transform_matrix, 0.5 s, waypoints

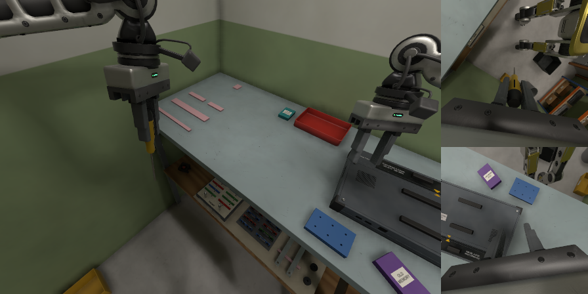R 379 -339 993, -34 9 -93, 11 99 6, 40. L 393 130 1072, -29 8 -95, -92 24 30, 23. Base. Camera 120 -2 1311, 69 -2 -72, -3 -100 0
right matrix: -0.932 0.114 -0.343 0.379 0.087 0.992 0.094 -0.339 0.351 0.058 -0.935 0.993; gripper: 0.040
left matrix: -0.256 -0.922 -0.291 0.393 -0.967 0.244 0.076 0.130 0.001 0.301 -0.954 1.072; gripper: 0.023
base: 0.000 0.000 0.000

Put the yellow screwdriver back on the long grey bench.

right matrix: -0.576 0.748 -0.328 0.380 0.561 0.654 0.506 -0.176 0.594 0.107 -0.797 1.039
left matrix: 0.579 -0.720 -0.381 0.377 -0.815 -0.509 -0.277 0.070 0.005 0.471 -0.882 1.060; gripper: 0.000
